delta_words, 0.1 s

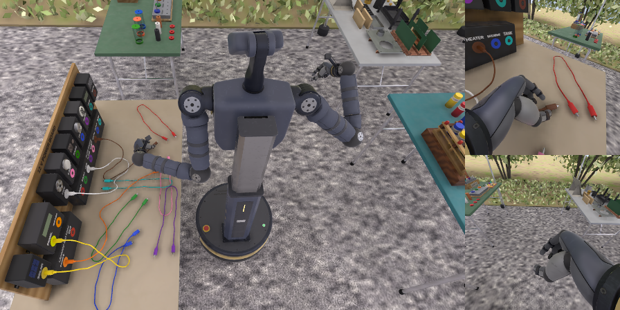R 485 940 1165, -51 85 15, 27 0 96, 13, tips 15 27 124, 16 67 126, 6 43 74, -10 40 66, -22 39 60. L -375 1239 905, 40 71 58, 82 0 -57, 14, tips 15 -27 124, 15 -67 126, 6 -43 74, -10 -40 66, -21 -39 60. Base. Camera 2057, 5 82 56, 100 -6 0

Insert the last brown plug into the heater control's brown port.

R right 0 close 1t500500500i500500499m500500500r500500500l500500500 L right 9 down 16 away 11 tipaway 0 close 1t500500500i500501499m500500500r500500500l501500499 B500500500
